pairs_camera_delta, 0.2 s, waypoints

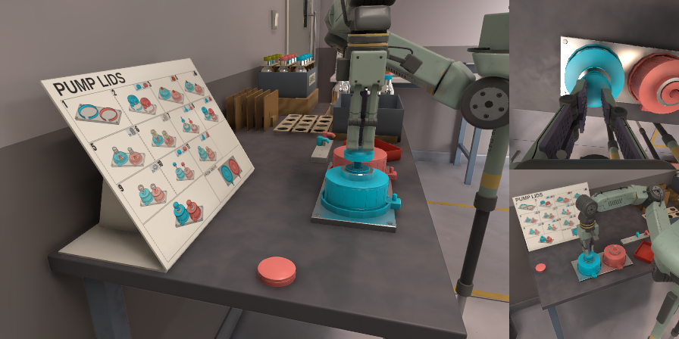R 185 -56 641, 2 94 35, 18 -35 92, 19. Base. Camera 315, -2 -94 -35

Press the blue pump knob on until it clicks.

position x=+0 y=+0 z=+0 grip=-2 | base forward=+0 left=+0 turn_left=+0.0
